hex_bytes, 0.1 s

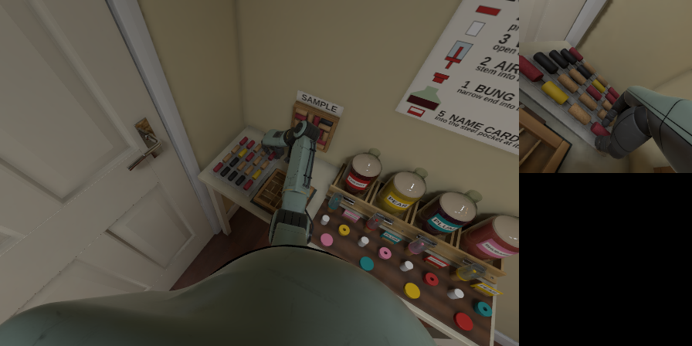R 57 769 642, 4 98 17, -83 -6 56, 10, tips 20 36 148, 21 77 150, 8 53 90, -13 49 80. Base. Head 21 55. Camera 802, 0 82 57, 100 0 0

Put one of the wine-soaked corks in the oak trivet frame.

8047FC808800800800E99800800800800800800800800800800800800800800800800800
